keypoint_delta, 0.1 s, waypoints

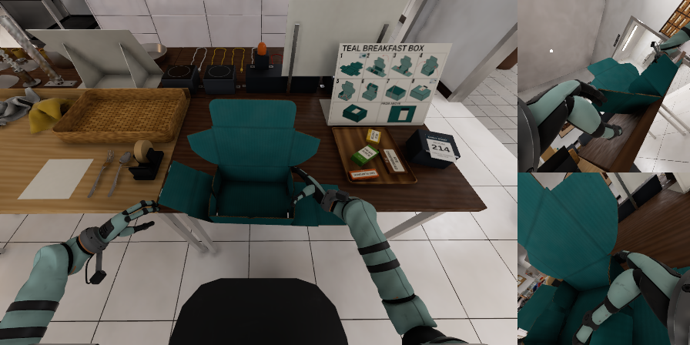R 84 493 297, -100 9 0, 2 18 98, 81, tips 13 -32 89, 18 109 90, 3 111 90. L -293 500 201, 62 60 51, -46 80 -39, 50, tips 13 -8 105, 17 -70 105, 3 -72 105. Base. Head 0 47. Camera 1349, 0 82 57, 100 0 0

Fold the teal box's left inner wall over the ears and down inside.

R501501500499498500499501500t496500500i500500501m500500500 L502505510500497503494508500t500492500i500504500m500500500 B500501500
